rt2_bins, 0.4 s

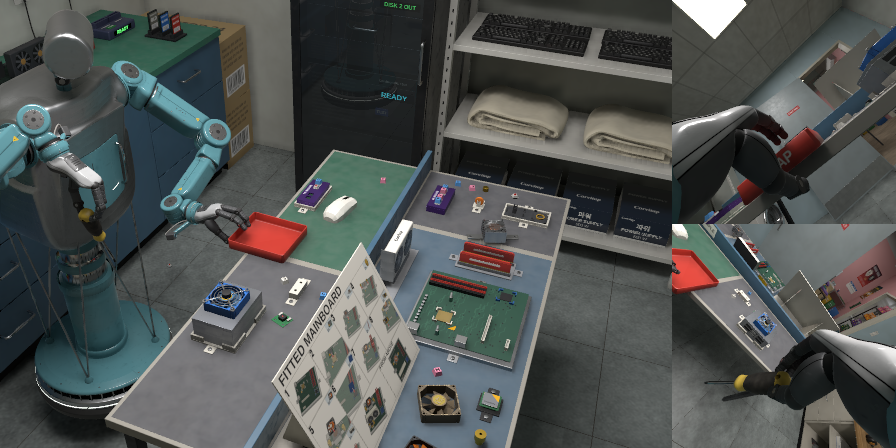R 407 -320 1118, 0 -14 -99, 100 1 0, 19, tips 15 29 124, 21 61 125, 4 64 124. L 555 45 858, 87 -4 -50, -50 2 -87, 66, tips 16 -6 124, 21 -87 125, 4 -87 125. Base. Camera 1393 -1273 1987, -31 75 -58, 92 39 1

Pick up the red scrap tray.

0 128 128 128 128 128 128 245 128 128 128 128 128 128 128 128 128 138 126 120 126 94 127 80 128 128 128 128 128 128 128 128 128 128 128 128
